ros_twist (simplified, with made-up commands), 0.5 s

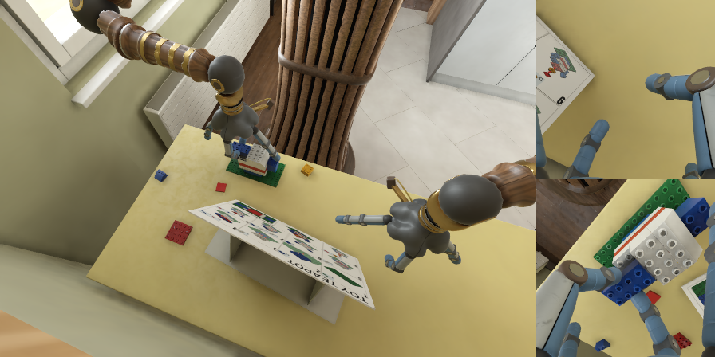R 379 -159 806, 0 1 -100, 100 0 0, 24, tips 0 -20 177, 128 0 172, -1 24 177, -116 0 177. L 523 341 827, 0 0 -100, -100 1 0, 75, tips 0 47 179, 145 0 159, 0 -48 178, -146 0 158. Base. Camera 785 94 1493, -43 -16 -89, -35 94 0

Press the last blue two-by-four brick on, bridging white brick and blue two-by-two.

right_twist: {linear: {x: 0.000, y: 0.001, z: -0.012}, angular: {x: 0.00, y: 0.00, z: 0.00}}
right_gripper: {position: 0.009}
right_thumb: {thumb_x: 0.000, thumb_y: 0.002, thumb_z: -0.002}
right_index: {index_x: 0.000, index_y: 0.000, index_z: 0.000}
right_middle: {middle_x: 0.001, middle_y: 0.001, middle_z: 0.003}
right_ring: {ring_x: 0.000, ring_y: 0.000, ring_z: 0.000}
left_twist: {linear: {x: 0.001, y: 0.000, z: 0.001}, angular: {x: -0.01, y: 0.00, z: -0.02}}
left_gripper: {position: 0.076}
left_thumb: {thumb_x: 0.000, thumb_y: 0.000, thumb_z: 0.000}
left_index: {index_x: 0.000, index_y: 0.000, index_z: 0.000}
left_middle: {middle_x: 0.000, middle_y: 0.000, middle_z: 0.000}
left_ring: {ring_x: 0.000, ring_y: 0.000, ring_z: 0.000}
cmd_vel: {linear: {x: 0.000, y: 0.000}, angular: {z: 0.000}}
